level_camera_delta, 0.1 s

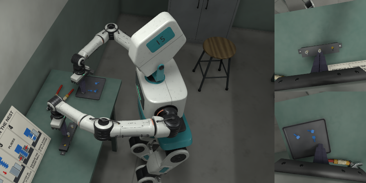R -322 1375 1226, 0 100 0, -50 0 -87, 0. L -382 1355 891, 0 100 0, -19 0 -98, 1. Base. Camera 1403, 1 75 66, 100 -2 0

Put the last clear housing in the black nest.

R498503501500500500501 L500500500500500500499 B500500500
